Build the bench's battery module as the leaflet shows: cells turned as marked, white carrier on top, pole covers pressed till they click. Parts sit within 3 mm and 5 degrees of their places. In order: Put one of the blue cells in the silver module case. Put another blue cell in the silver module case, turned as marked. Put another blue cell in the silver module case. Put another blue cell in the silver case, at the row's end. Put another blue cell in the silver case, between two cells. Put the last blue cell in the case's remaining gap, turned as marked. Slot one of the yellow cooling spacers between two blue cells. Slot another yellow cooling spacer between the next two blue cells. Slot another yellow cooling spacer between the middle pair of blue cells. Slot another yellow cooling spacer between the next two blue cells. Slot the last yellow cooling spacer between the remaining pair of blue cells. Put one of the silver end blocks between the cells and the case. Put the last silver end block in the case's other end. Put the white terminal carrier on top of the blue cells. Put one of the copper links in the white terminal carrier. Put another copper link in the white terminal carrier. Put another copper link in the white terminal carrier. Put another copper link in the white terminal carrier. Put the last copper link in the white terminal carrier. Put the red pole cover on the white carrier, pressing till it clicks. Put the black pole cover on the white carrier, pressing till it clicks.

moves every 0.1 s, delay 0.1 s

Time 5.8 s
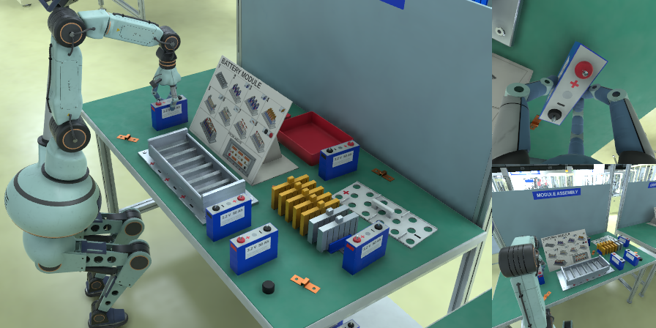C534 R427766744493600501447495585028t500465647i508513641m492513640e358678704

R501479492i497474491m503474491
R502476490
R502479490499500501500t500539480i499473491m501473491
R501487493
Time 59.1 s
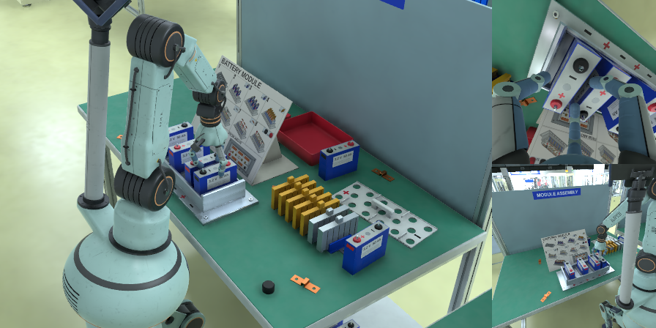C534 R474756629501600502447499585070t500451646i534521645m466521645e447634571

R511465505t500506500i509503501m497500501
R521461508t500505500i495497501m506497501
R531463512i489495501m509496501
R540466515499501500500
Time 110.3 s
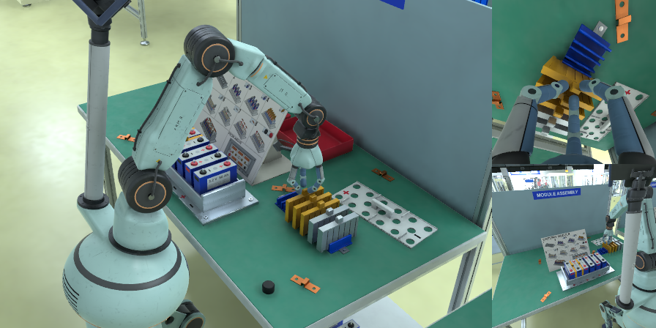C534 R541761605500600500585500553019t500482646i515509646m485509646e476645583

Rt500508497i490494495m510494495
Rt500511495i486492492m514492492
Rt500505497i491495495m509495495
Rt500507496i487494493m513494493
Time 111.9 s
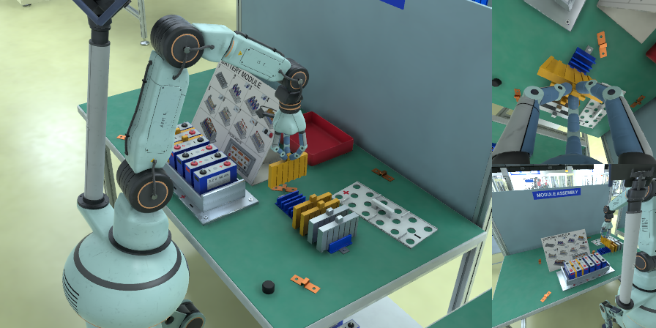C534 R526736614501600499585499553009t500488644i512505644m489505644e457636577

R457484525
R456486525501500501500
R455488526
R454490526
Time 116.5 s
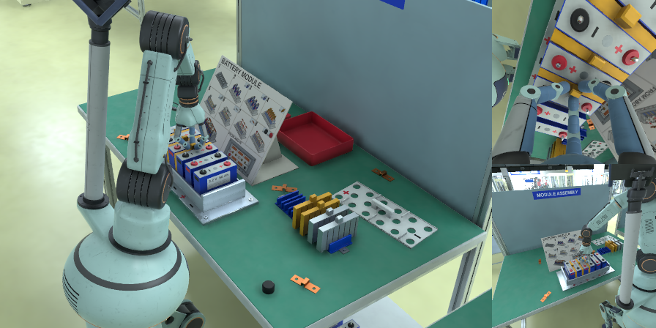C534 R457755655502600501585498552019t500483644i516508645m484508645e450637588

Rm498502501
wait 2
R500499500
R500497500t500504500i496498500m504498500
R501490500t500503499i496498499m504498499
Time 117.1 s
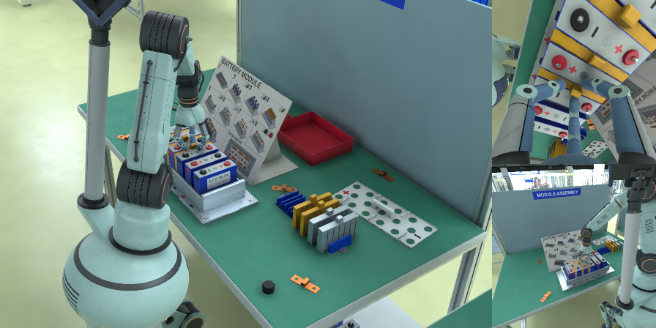C534 R457755655502600501585498552030t500477646i520511646m480512646e450637588

R504482498t500504500i497499500m503498500
R514479491t500504499i495497498m505497498
R525481484t500501501i500500501m500499501
R536485478499500500500t500503499i494497498m505497498
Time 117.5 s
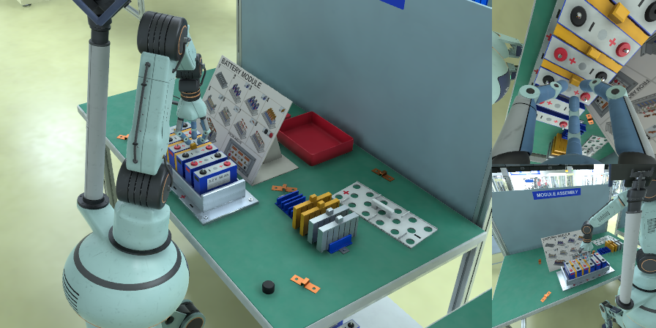C534 R460748653502600502585497552022t500481646i516509646m484510646e449636582

R543489473t500499501i501501501m499501501
R546493471
R547497470i503502501
R547499471
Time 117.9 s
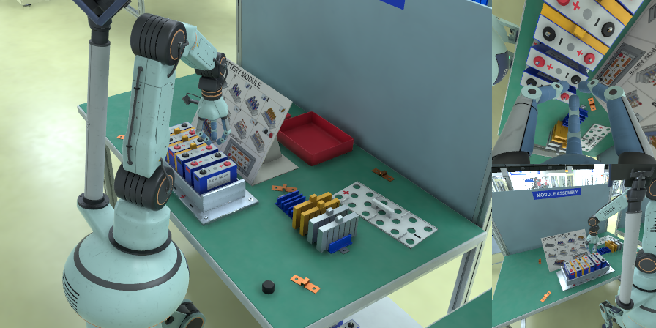C534 R477743642501600501585498553019t500482646i515508646m485509646e448634574

R547500472499499499500
R548502471
R547503471
R547504470
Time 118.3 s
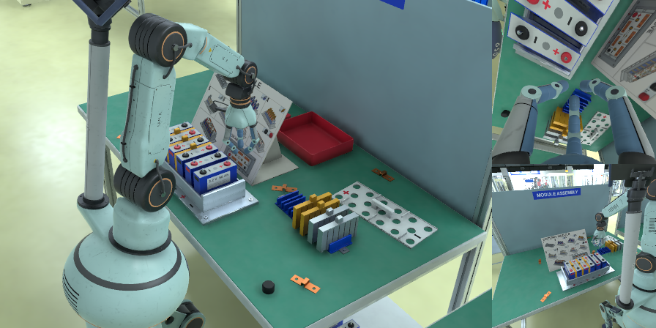C534 R497743629501600501585499553021t500481647i516510646m484510646e448634573

R547506471499500500500
R547507471
R547508471
R547510471
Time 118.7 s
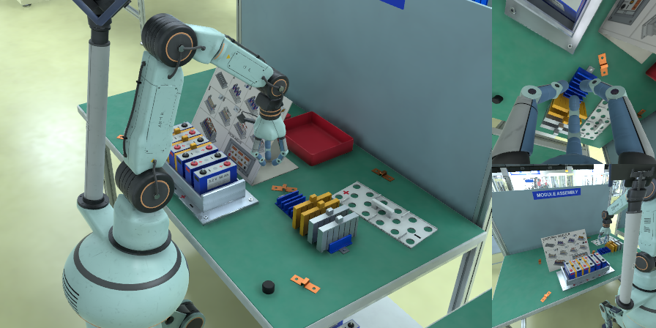C534 R518745616500600501585500553022t500481647i516510646m484510646e455636577

R546511471498500499500
R544513472
R539515476
R529516483
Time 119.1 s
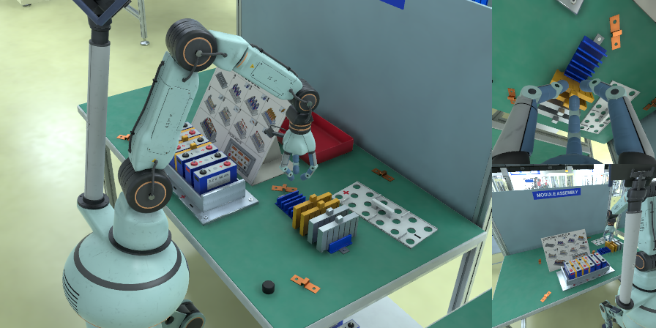C534 R537749603499600500585500553022t500481647i516510646m484510646e468640580

R517514490
R508509495
hold
hold
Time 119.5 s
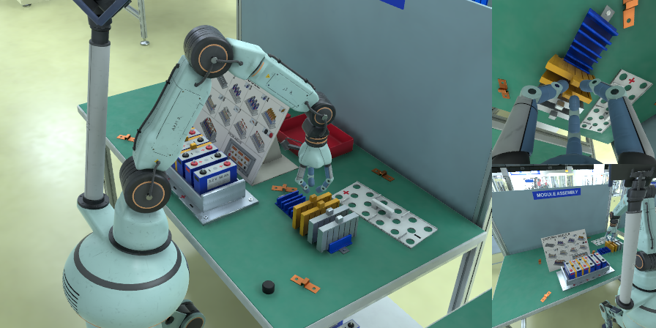C534 R546755597500600500585500553022t500481647i516510646m484510646e476644580

hold
R500506501
R500512501
R500513501
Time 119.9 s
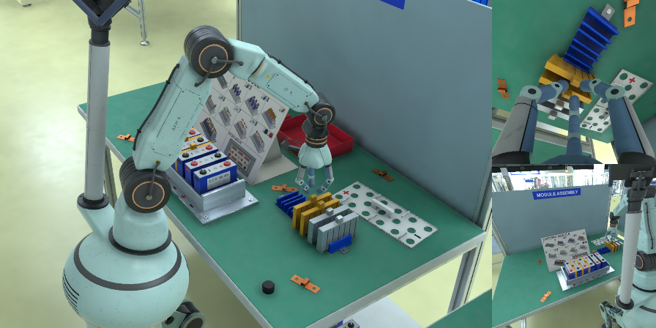C534 R546755597500600500585500553022t500481647i516510646m484510646e476644580

R500512500t500501500
R500511500t500504498i495497498m504497498
R500511500t500502500i498499500m502499500
R500507500t500505498i495497498m505497498
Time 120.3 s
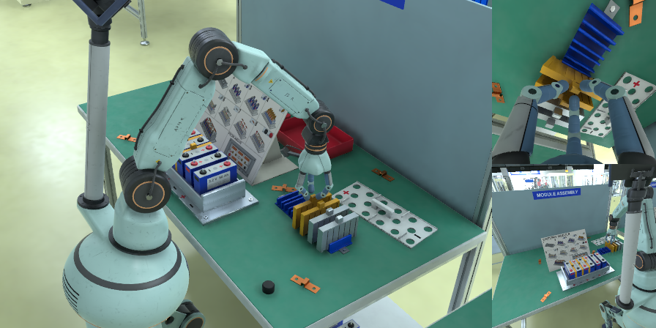C534 R546761598500600500585500553020t500482646i516509646m485509646e479646581

Rt500508497i490494495m510494495
Rt500501499i498499499m502499499
Rt500497501i502501501m498501501
Rt500502499i496498498m504498498
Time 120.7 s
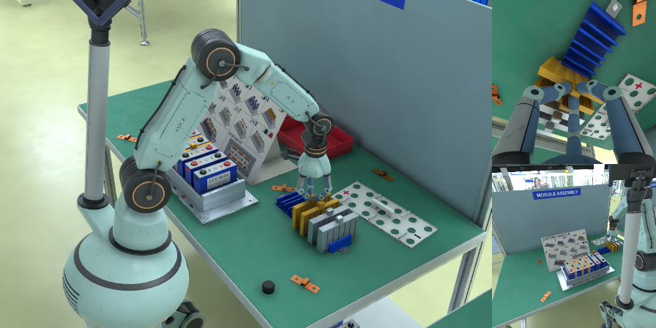C534 R546763598500600500585500553011t500487645i512507645m488507645e480647581

Rt500508496i489494494m511494494
Rt500511495i485492492m515492492
hold
hold
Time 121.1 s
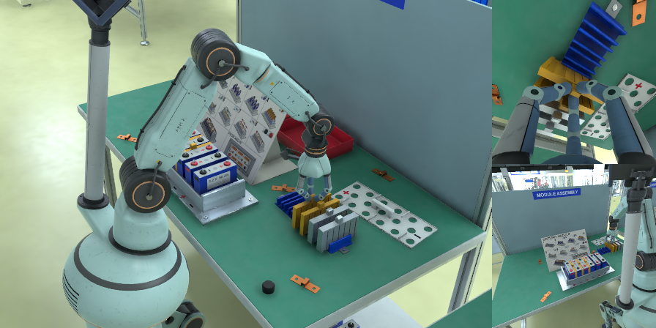C534 R546763598500600500585500553010t500488644i512506645m488506645e480647581

R500489500i487494493
R499478500
R497471501
R493467504
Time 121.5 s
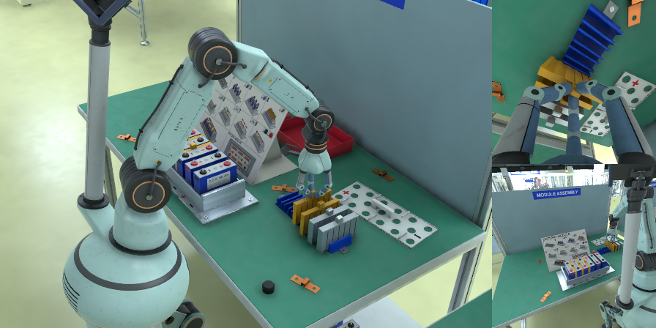C534 R546759598500600500585500553009t500488644i512506645m489506645e477645581

R481467511
R469469517
R460472521500500501500
R458476523
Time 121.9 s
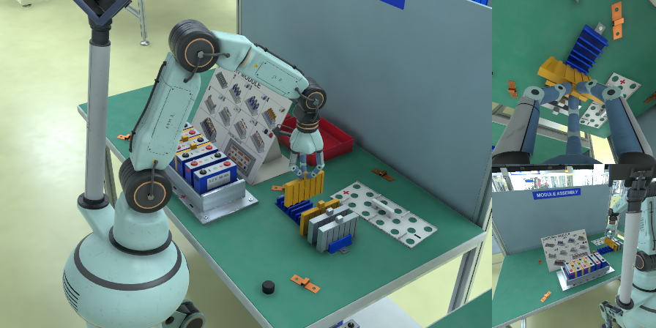C534 R540746601501600500585500553009t500488644i512506645m489506645e465639579

R456479525501500501500
R454481525
R453482525
R454485525
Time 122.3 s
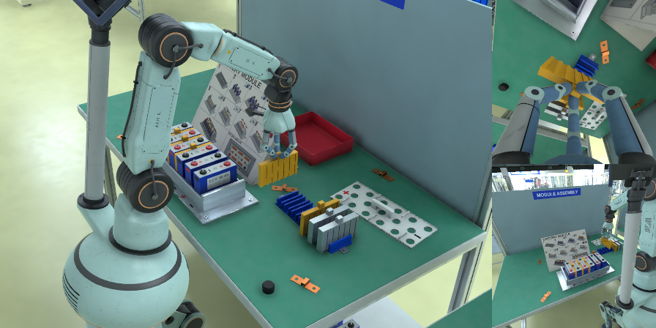C534 R519735613501600500585499553009t500488644i512506645m489506645e450634574

R453487527
R452488526501500502500
R452490526
R452493526
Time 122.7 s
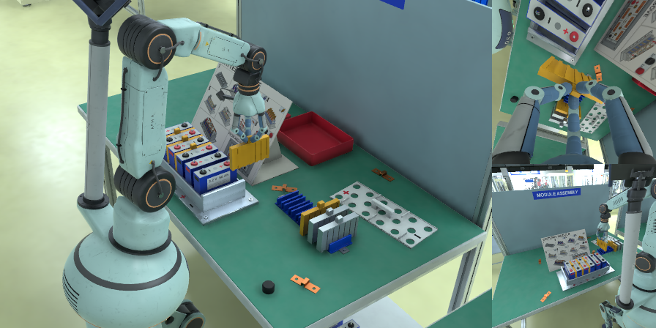C534 R498728625501600500585499553009t500488644i512506645m489506645e442633567

R451495527
R452498527
R455503525
R460509522
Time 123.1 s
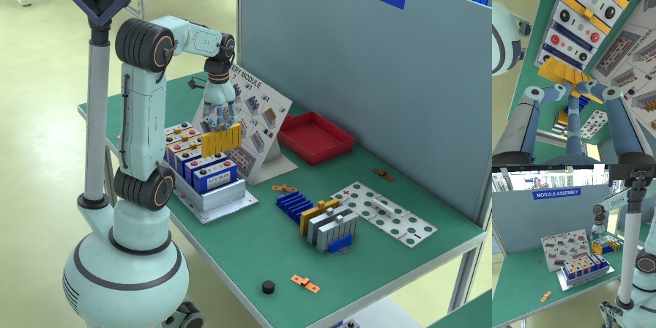C534 R477726636501600500585499553009t500488644i512506645m489506645e443633562

R472514515501500502500
R485516508
R494511504
R498504501
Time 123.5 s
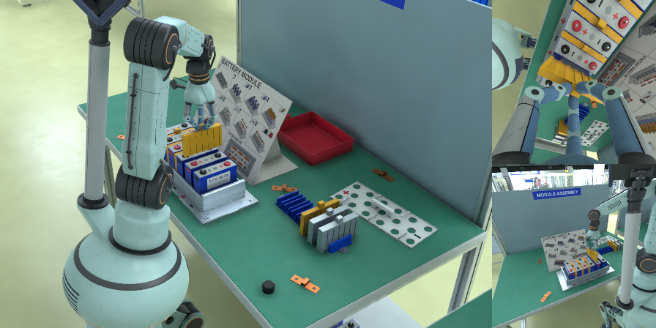C534 R465731643500600501585500553009t500488644i512506645m489506645e446633566

hold
hold
R499502500501500498500
R497505499503500495500
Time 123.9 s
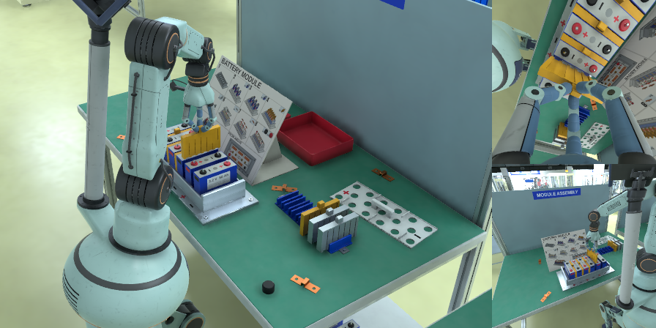C534 R464732643499600501585500553009t500488644i512506645m489506645e446633566

R496512498503500494500i486495492m514495492
R497520497503500495500
R498526499502500497500
R499529500
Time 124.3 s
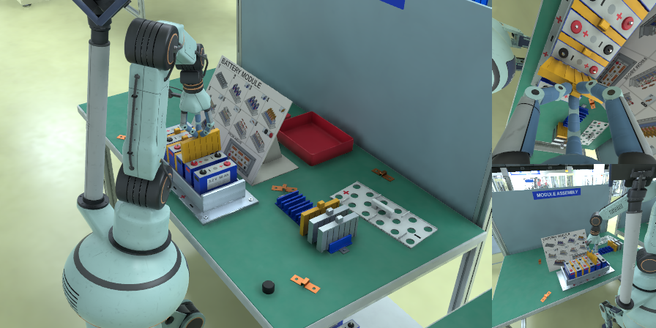C534 R463738643507600505584492553009t500488644i512506645m489506645e446633565

R500527500
R500522499
R498515498
R496511497
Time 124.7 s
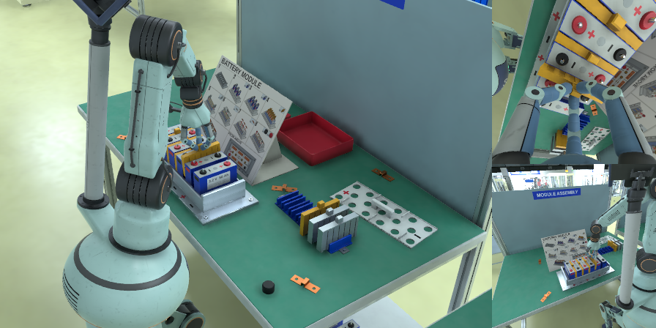C534 R463749643508600505584491553009t500488644i511506645m489506645e447634572

R498508498500500501500
R501507501499500502500
R505507503497500504500
R507506504496500505500
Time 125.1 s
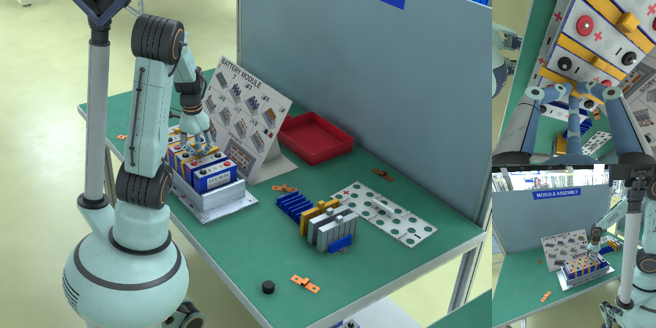C534 R462753642507600505585491553009t500488644i511506645m489506645e448634575

R505503503497500504500
hold
hold
hold
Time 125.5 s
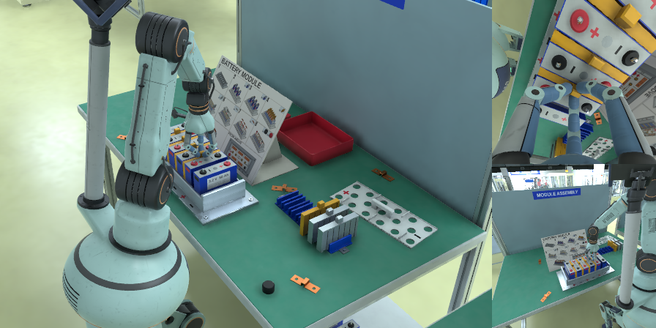C534 R464755644501600501585499553009t500488644i512506645m489506645e450635579

hold
R500500500t500504498i493497496m507497496
Rt500501500i499500500m501500500
Rt500498500i502501500m498501500
Rt500496500i503502500m497502500
Rt500493500i505503500m495503500
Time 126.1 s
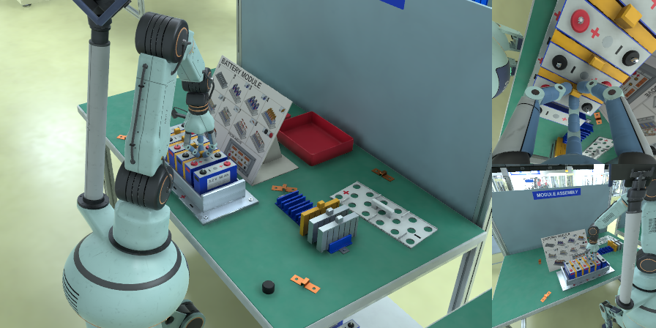C534 R464755643501600501585499553011t500488645i513507645m488507645e450635579

Rt500492501i506504501m493504501
Rm495503501
Rt500496501i503502501m497502501
Rt500498501
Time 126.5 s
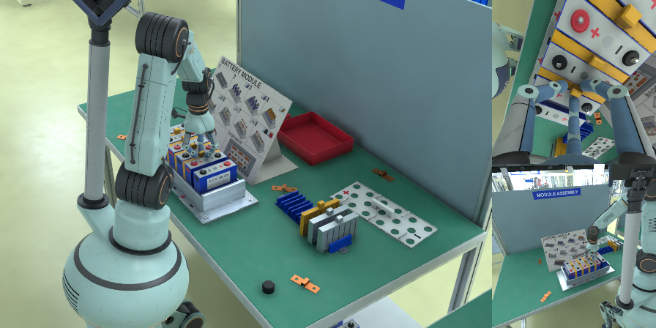C534 R464755643501600501585499553024t500480645i518510646m482510646e450635579

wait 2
R500499500
R500494500t500501500i499499500m501499500
R501486499t500505498i493496497m507496497
R508480495t500504500i497499500m503498500
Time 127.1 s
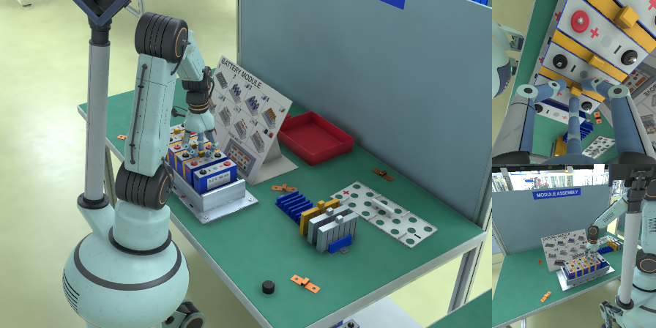C534 R464753643501600501585499553028t500478646i519511646m481511646e449635579

R519479489t500503499i496498499m504498499
R529483483t500500501i501501502m499501502
R538487478t500503499i496498499m504498499
R544491475t500498501i502501501m498501501
